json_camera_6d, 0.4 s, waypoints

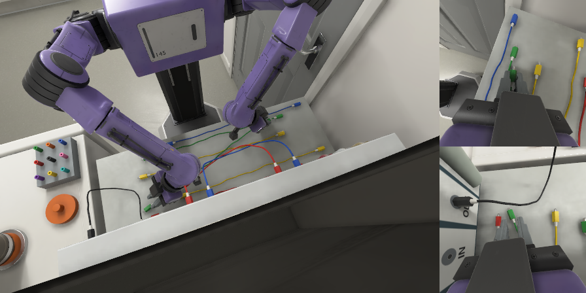R -212 174 710, -57 55 60, -46 -83 32, 22. L 173 -97 834, 57 1 82, 45 83 -32, 14. Base. Camera 776, 0 -37 -93
{"right": {"position": [-0.212, 0.174, 0.710], "rotation": [-0.677, 0.096, -0.729, -0.461, -0.828, 0.320], "gripper": 0.022}, "left": {"position": [0.173, -0.097, 0.834], "rotation": [0.687, -0.556, -0.468, 0.451, 0.831, -0.325], "gripper": 0.014}, "base": [0.000, 0.000, 0.000]}

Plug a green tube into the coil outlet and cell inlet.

{"right": {"position": [-0.212, 0.174, 0.710], "rotation": [-0.677, 0.095, -0.730, -0.461, -0.827, 0.320], "gripper": 0.022}, "left": {"position": [0.192, -0.111, 0.840], "rotation": [0.686, -0.556, -0.469, 0.453, 0.831, -0.323], "gripper": 0.009}, "base": [0.000, 0.000, 0.000]}
